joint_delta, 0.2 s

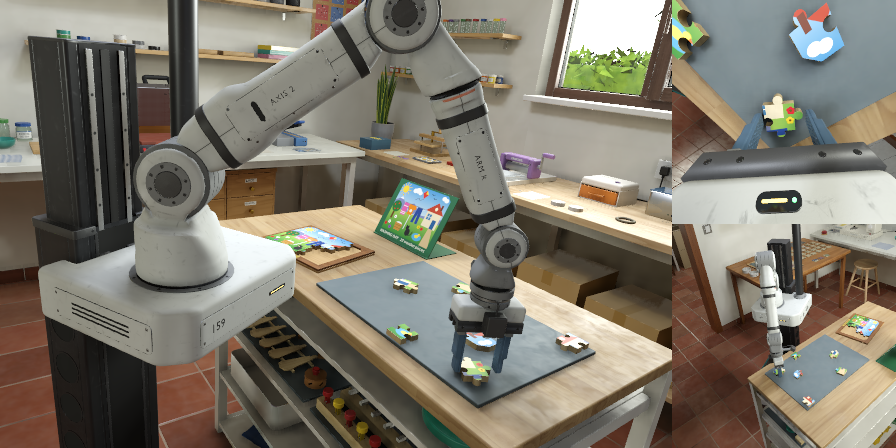R joints -26 45 109 0 26 -96, 516 220 29, 0 0 -100, 85 53 0, 61. Torso joints 525. Base. Camera 617 -569 507, -42 85 -31, 88 47 8

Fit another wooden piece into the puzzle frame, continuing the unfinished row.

R500501499500499500460 B500500500
